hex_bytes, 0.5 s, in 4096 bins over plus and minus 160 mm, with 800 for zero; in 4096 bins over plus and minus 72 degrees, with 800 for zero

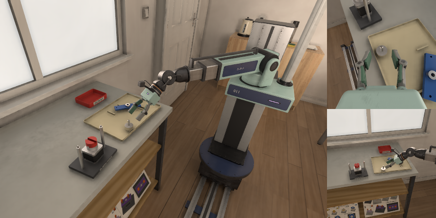R -92 529 724, -60 63 -50, -64 0 77, 54. Camera 604, 4 56 83, 100 -7 0

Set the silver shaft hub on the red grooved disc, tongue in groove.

7407FF99B8008008006F7
